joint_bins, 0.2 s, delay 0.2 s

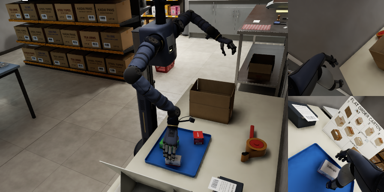R joints 61 82 -111 100 31 -62 133, 345 -574 844, 0 0 -100, 18 -98 0, 84, tips 16 -3 124, 21 96 125, 4 96 125, -13 97 122, -28 97 106. L joints 31 95 -45 136 35 -34 60, 460 302 1111, 33 -9 -94, -91 23 -34, 50, tips 15 -14 125, 24 -79 125, 6 -79 125, -10 -40 66, -21 -39 60. Torso joints 810. Base. Camera 723 -1507 1786, -43 76 -49, 89 45 -9

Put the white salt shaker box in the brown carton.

123 123 127 122 126 132 133 177 128 132 128 128 122 128 128 122 128 128 125 128 128 126 129 128 128 128 128 128 128 128 134 128 128 128 128 128 128 128 128 128 128 128 128 128 128 128 128 128 128 128
